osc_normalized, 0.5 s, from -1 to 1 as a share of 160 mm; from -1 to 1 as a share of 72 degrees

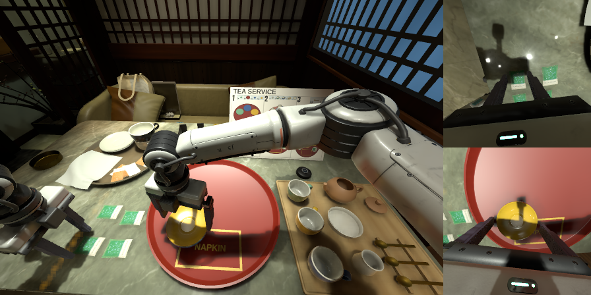R 368 95 61, 0 0 -100, -28 -96 0, 128. L 324 392 34, 1 0 -100, 100 -7 1, 55. Base. Camera 154 -2 514, 75 -1 -66, -2 -100 0

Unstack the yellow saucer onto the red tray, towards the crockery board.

[-0.007, 0.001, -0.118, 0.000, 0.000, 0.000, -1.00, 0.000, 0.000, 0.000, 0.000, 0.000, 0.000, 0.14, 0.000, 0.000, 0.000]
